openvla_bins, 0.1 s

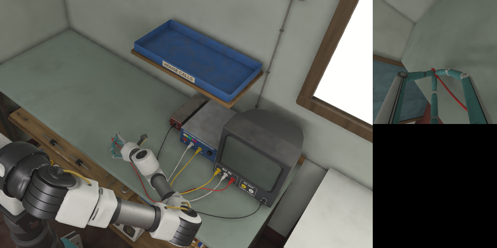R -314 81 1562, -55 -21 80, 23 89 39, 5, tips 0 -8 198, 8 4 198, -8 3 198. Base. Camera 1283, 8 -66 -74

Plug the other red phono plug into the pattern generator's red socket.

133 126 129 130 132 134 0 128 128 128 128 128 128 128 128 128 128 128 128
